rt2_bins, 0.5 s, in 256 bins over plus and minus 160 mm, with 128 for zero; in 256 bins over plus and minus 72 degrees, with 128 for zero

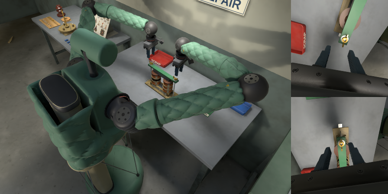R 599 -113 263, 0 0 -100, -99 -16 0, 46. L 599 163 262, 0 0 -100, -99 -14 0, 46. Base. Camera -223 -705 1092, 45 51 -74, 74 -67 -1

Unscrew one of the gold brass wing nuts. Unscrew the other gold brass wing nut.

0 121 135 117 128 128 115 149 117 112 119 128 128 117 149 128 128 128
